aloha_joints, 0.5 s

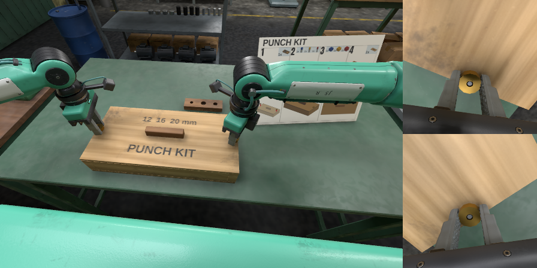R joints 93 30 -92 120 -88 88 27, 448 -63 892, -1 1 -100, 89 -46 -1, 27. L joints 101 76 -102 125 92 -88 -26, 446 371 892, 0 0 -100, -97 -26 0, 27. Torso joints 537. Base. Head 6 53. Camera 128 8 1320, 60 6 -80, 10 -100 0
[1.766, 1.331, -1.773, 2.182, 1.599, -1.533, -0.463, 0.25, 1.615, 0.529, -1.606, 2.099, -1.540, 1.534, 0.472, 0.25, 0.537, 0.000, 0.000, 0.000, 0.099, 0.919]

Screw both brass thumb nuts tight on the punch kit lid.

[1.722, 1.335, -1.733, 2.182, 1.591, -1.538, -0.775, 0.00, 1.604, 0.529, -1.601, 2.097, -1.544, 1.539, 0.772, 0.00, 0.540, 0.000, 0.000, 0.000, 0.098, 0.919]
